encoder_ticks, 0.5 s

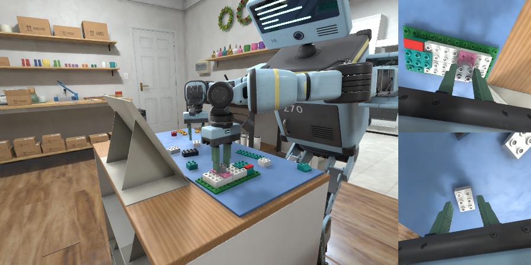R joints 108 64 -78 114 -96 92 -8, 466 -321 51, -1 0 -100, 85 -53 -1, 46. L joints 123 2 -95 54 -87 86 -39, 623 10 62, 0 0 -100, 100 -3 0, 30. Torso joints 320. Base. Camera 1013 414 304, -59 -77 -24, -79 61 -2
3272,2772,1165,3347,956,3093,1957,46,3447,2070,964,2666,1058,3025,1601,30,320,0,0,2048

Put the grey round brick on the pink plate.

3256,2774,1159,3346,941,3075,1949,46,3448,2074,964,2676,1058,3026,1607,0,319,0,0,2048
